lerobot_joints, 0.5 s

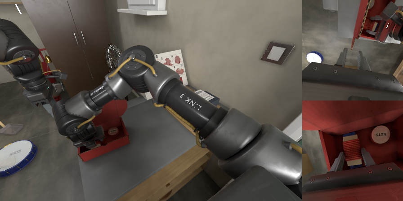R joints 105 -12 -117 88 -64 -8 12, 551 54 904, 40 0 -92, -1 -100 0, 51. L joints 121 6 -128 66 -70 43 -122, 630 150 1074, 0 -3 -100, -100 1 0, 32. Torso joints 709. Base. Camera 128 -38 1418, 70 -35 -62, -44 -90 0
{"right_j1.pos": 104.8, "right_j2.pos": -12.3, "right_j3.pos": -117.4, "right_j4.pos": 88.4, "right_j5.pos": -64.4, "right_j6.pos": -8.0, "right_j7.pos": 11.6, "right_grip.pos": 47, "left_j1.pos": 121.2, "left_j2.pos": 6.0, "left_j3.pos": -127.9, "left_j4.pos": 66.3, "left_j5.pos": -69.6, "left_j6.pos": 42.9, "left_j7.pos": -122.4, "left_grip.pos": 29, "t1.pos": 709.3, "forward.pos": 0.0, "left.pos": 0.0, "turn_left.pos": 0.0}

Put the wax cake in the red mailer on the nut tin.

{"right_j1.pos": 106.3, "right_j2.pos": -11.8, "right_j3.pos": -116.4, "right_j4.pos": 89.3, "right_j5.pos": -65.0, "right_j6.pos": -7.1, "right_j7.pos": 11.4, "right_grip.pos": 56, "left_j1.pos": 121.2, "left_j2.pos": 6.0, "left_j3.pos": -127.8, "left_j4.pos": 66.5, "left_j5.pos": -69.6, "left_j6.pos": 42.8, "left_j7.pos": -122.3, "left_grip.pos": 29, "t1.pos": 709.5, "forward.pos": 0.0, "left.pos": 0.0, "turn_left.pos": 0.0}
